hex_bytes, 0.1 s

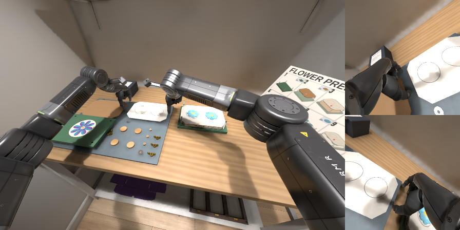R -11 371 497, -7 100 2, 17 -1 99, 39, tips 15 10 125, 15 84 125, 6 44 74, -10 40 66, -21 39 60. L -257 372 540, 7 100 0, -17 1 -99, 39, tips 15 -10 124, 15 -84 126, 6 -44 75, -10 -40 66, -21 -39 60. Base. Head 0 30. Camera 433, 0 65 76, 100 0 0

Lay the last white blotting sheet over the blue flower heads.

7F880186B8008008009778008008008008008008008008008008008008008008007F97FA86980080080095D800800800800800800800800800800800800800800800800800800800800
